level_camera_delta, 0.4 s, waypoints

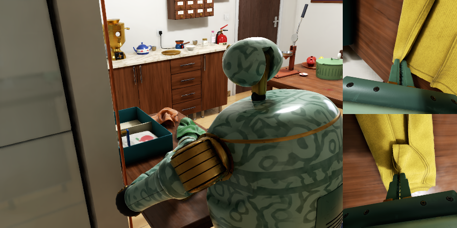R 202 687 1137, -14 98 13, -63 -19 75, 4. L -49 706 1016, -43 84 33, 54 53 -65, 4. Base. Camera 1520, -2 38 92, 100 5 0

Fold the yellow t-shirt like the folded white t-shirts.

R504516494502500500502 L502506498504500502502 B500500500
